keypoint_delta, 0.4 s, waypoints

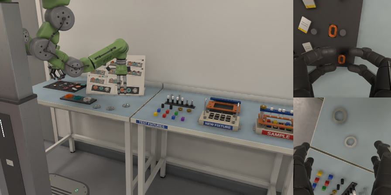R -145 476 1413, 0 100 0, -9 0 100, 126, tips 18 -74 147, 18 74 147, -18 74 147, -18 -74 147. L -721 581 1922, 0 100 0, -93 0 37, 22, tips 19 19 131, 18 -19 130, -18 -19 130, -18 19 131. Base. Camera 612, 0 36 93, 100 -1 0

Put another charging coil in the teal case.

R500500500500500500500500500 L502521501495500502504500499t500500500i500500500m500500500r500500500 B500500500
